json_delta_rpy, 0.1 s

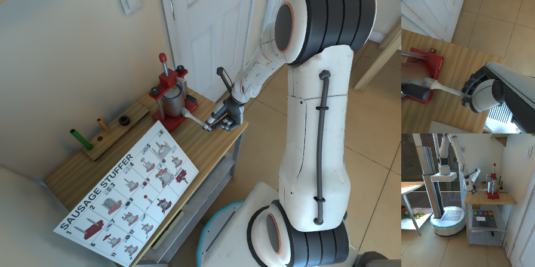R 490 -237 832, 37 70 -61, -5 -64 -76, 10, tips 20 51 177, 33 83 179, 8 83 179, -14 61 80, -31 60 72. Base. Camera 162 152 1614, 36 -37 -86, -77 -63 -5

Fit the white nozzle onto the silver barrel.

{"arm": {"position": {"x": -0.2, "y": -1.8, "z": 1.2}, "grip": 0.10, "thumb": {"thumb_x": -0.1, "thumb_y": -0.5, "thumb_z": 0.9}, "index": {"index_x": -0.1, "index_y": 0.6, "index_z": 0.9}, "middle": {"middle_x": 0.0, "middle_y": 0.6, "middle_z": 0.9}}}
